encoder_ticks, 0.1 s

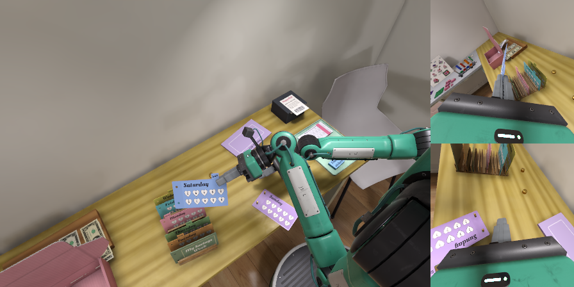R joints 13 16 -51 90 -140 39 -48, 490 70 73, 33 70 -64, 94 -18 29, 0. L joints -1 -8 -20 114 -78 -99 -153, 466 273 289, 26 89 -38, 67 -45 -60, 1. Torso joints 845. Base. Camera 134 478 983, 52 -31 -80, -59 -81 -6
2197,2231,1466,3076,454,2487,1501,0,2033,1959,1819,3345,1157,920,302,1,845,0,0,2048

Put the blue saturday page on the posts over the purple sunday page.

2197,2231,1466,3075,455,2487,1501,0,1975,1971,1757,3338,1128,935,280,0,845,0,0,2048
